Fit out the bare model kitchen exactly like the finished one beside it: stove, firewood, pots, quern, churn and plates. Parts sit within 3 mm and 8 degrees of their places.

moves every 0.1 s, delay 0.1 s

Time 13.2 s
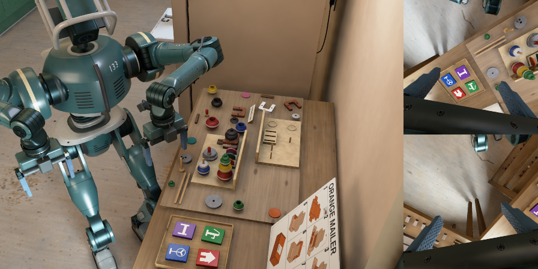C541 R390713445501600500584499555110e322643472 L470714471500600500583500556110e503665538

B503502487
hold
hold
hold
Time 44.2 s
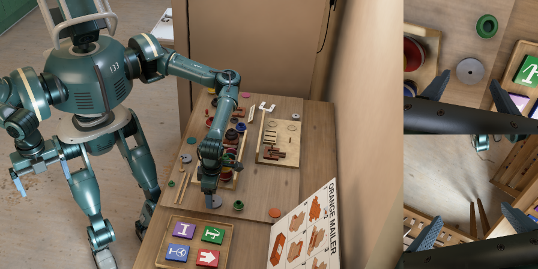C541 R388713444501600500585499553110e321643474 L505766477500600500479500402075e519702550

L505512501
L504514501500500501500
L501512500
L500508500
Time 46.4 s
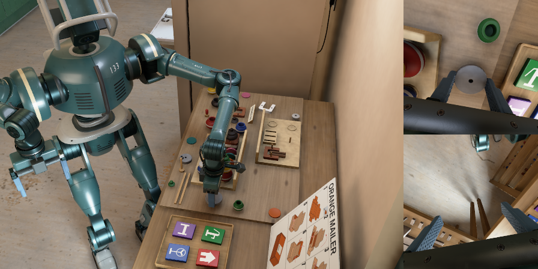C541 R388713444501600500585499553110e321643474 L507761478500600500479500402056e520699552

L510448510
L516448516
L524454524
L531462531
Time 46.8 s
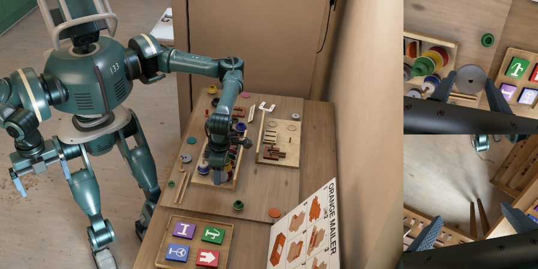C541 R388713444501600500585499553110e321643474 L514741485499600500479499402056e524690560

L536475536
L540485539
L542494542
L542501541500500499500
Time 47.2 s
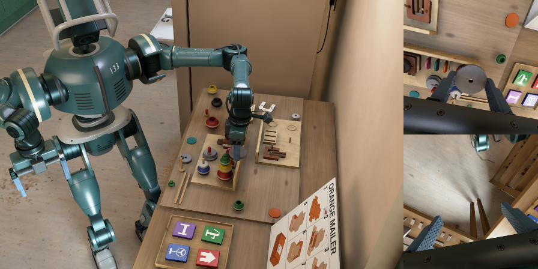C541 R388713444501600500585499553110e321643474 L534734504499600499478499402056e527689576

L542507541
L542511541e500503532
L542513541e498502531
L541514540
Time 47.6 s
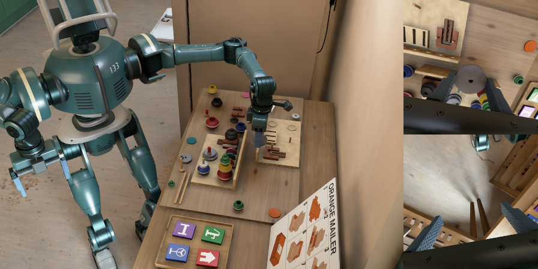C541 R388713444501600500585499553110e321643474 L550738520499600499478499402056e527690591

L540516539
L540517539
L540520540
L539522539
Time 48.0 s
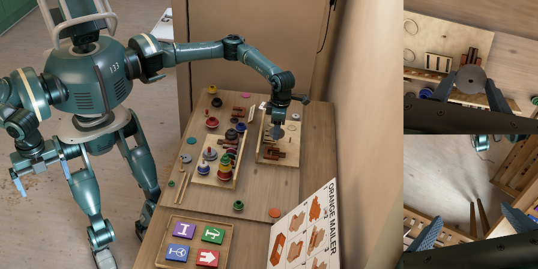C541 R388713444501600500585499553110e321643474 L568746537499600499479499402056e526693600

L535525534
L530528528
L519525518
L509520509
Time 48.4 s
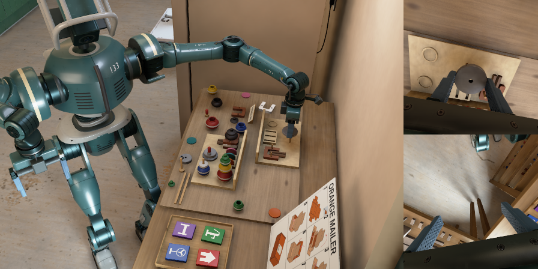C541 R388713444501600500585499553110e321643474 L581758550500600499478499402056e526696600

L503511503
hold
hold
hold
L499502500500499501500
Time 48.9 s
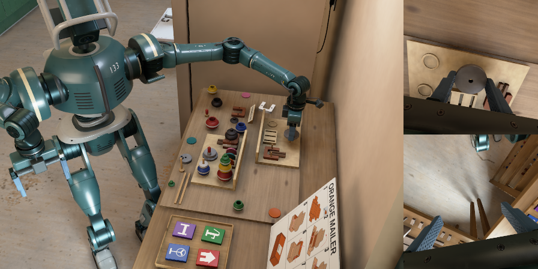C541 R388713444501600500585499553110e321643474 L582760550500600499479499402056e526697600

L498504500
hold
L500501500500499500500
hold
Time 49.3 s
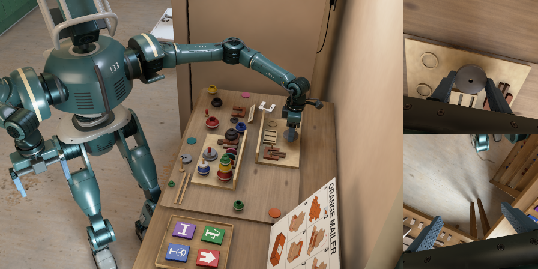C541 R388713444501600500585499553110e321643474 L581761550499600499480499402056e526697600

hold
L500504499
L500508500
L500512500
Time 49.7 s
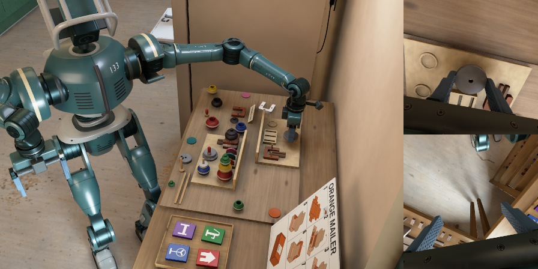C541 R388713444501600500585499553110e321643474 L581763550499600500480499402056e526697600

L500515500
L499514500
L500510500
L500505500
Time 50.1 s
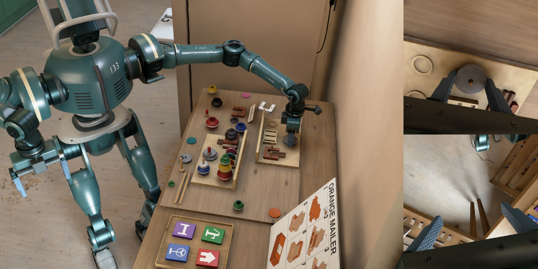C541 R388713444501600500585499553110e321643474 L581769550499600500480499402056e526699599

hold
hold
L500501500500500500518
hold
hold
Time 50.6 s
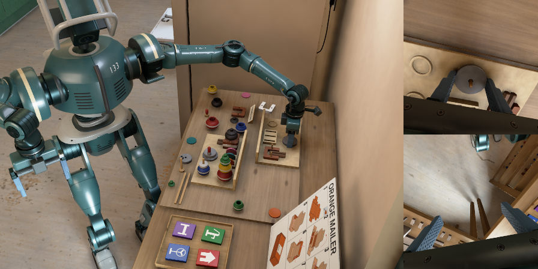C541 R388713444501600500585499553110e321643474 L581769550499600500480499402061e526699599

hold
hold
hold
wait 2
L500490500
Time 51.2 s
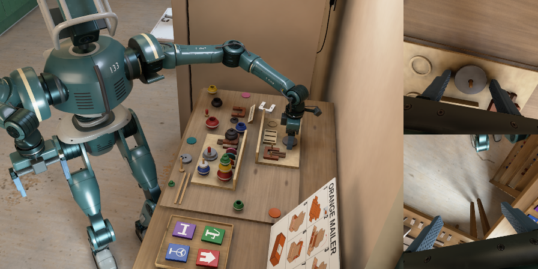C541 R388713444501600500585499553110e321643474 L581768550499600500480499402074e526699599

L498479499
L488469497
L476463495501498500500
L461465492501497500500
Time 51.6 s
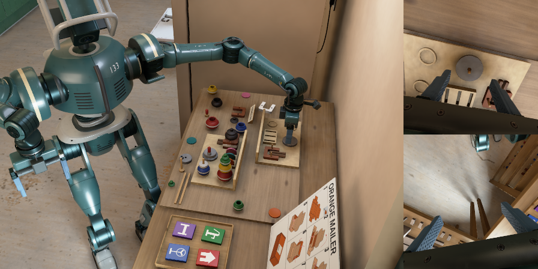C541 R388713444501600500585499553110e321643474 L576756549500600500481500402074e525696604

L448472489500496500500
L441481488500496500500
L438487487500496501500
L437491486500495501500
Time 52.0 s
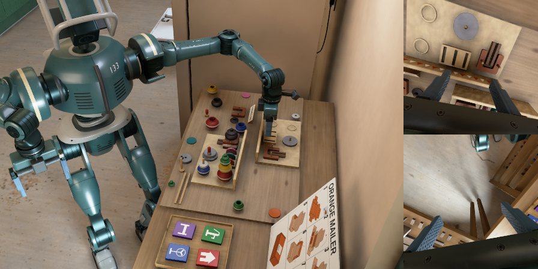C541 R388713444501600500585499553110e321643474 L552747544500600500487500401074e522694613

L436494486500495501500
L436497486500495501500
Re500500500 L436499486500495501500e503496494
L435501486500496501500
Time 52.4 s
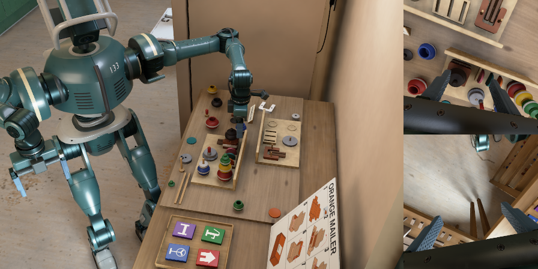C541 R388713444501600500585499553110e321643474 L524745539501600500494500400074e522693613

L436502485500496501500
L436505486500495501500
L437508486500495501500
L442513487500496501500
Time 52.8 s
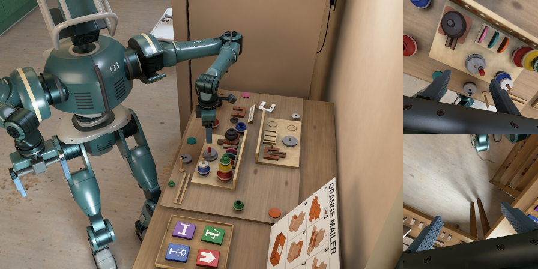C541 R388713444501600500585499553110e321643474 L496747533501600500501500400074e526693601

L452518489500497501500
L468520493
L484518496500499501500e502504485
L494511499
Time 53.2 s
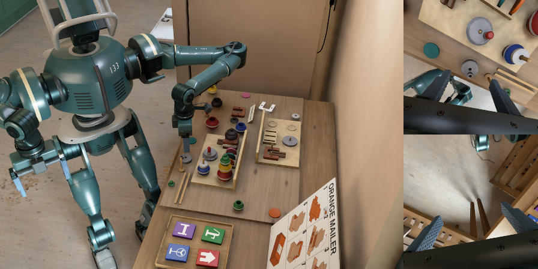C541 R388713444501600500585499553110e321643474 L481754530501600500505500400074e528696588

hold
hold
hold
L500500500500500501490
hold
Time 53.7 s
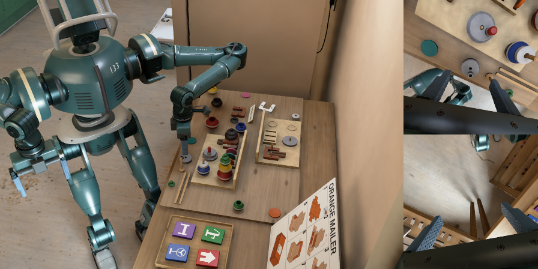C541 R388713444501600500585499553110e321643474 L481755530500600500505500400072e528696588

hold
hold
L500504500
L499512500
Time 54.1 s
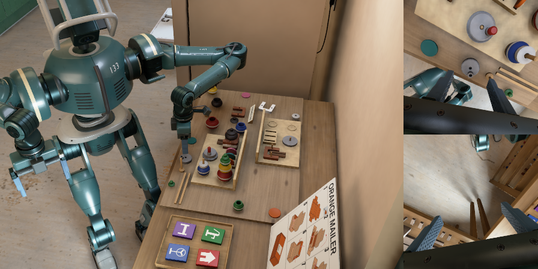C541 R388713444501600500585499553110e321643474 L481756530500600500505500400064e528696588

L499518500
L499520500499499501500
L499521500
L499520500
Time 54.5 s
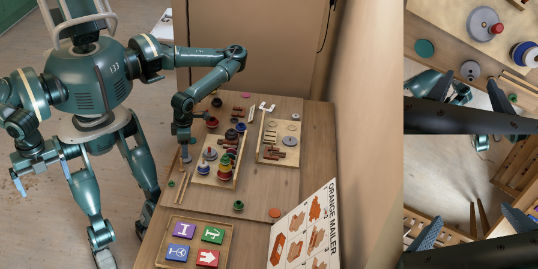C541 R388713444501600500585499553110e321643474 L481765530499600500506500400064e527700588

L500518500
L500517500
L500513500
hold
